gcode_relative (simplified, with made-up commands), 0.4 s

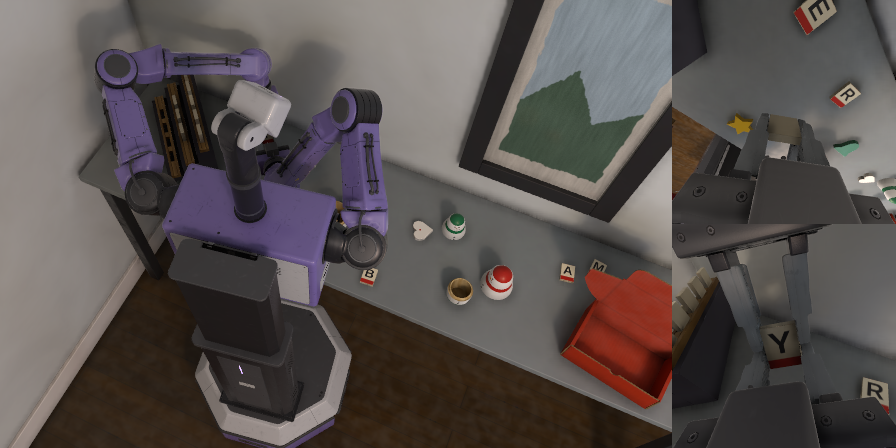R 418 103 131, 81 47 -34, 50 -87 0, 38. L 434 112 158, -22 -13 -97, 50 -86 0, 35. Base. Camera -561 -323 1595, 47 10 -88, 25 -97 2

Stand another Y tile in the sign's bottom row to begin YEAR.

T1 G91 G1 X-0.3 Y0.1 Z-0.2 A0.0 B0.0 C0.2 S49.9
T2 G91 G1 X0.0 Y0.0 Z0.0 A0.0 B0.0 C0.0 S0.5
